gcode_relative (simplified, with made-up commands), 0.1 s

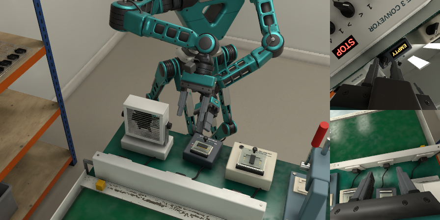R 584 -359 1013, 43 -44 -79, -71 -71 1, 54. L 451 -224 779, 78 -58 -23, 54 44 72, 30. Camera 1281 -762 1741, -68 31 -66, 41 91 1

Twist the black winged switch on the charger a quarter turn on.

T2 G91 G1 X-6.7 Y8.2 Z6.5 A0.0 B0.0 C0.0 S31.0
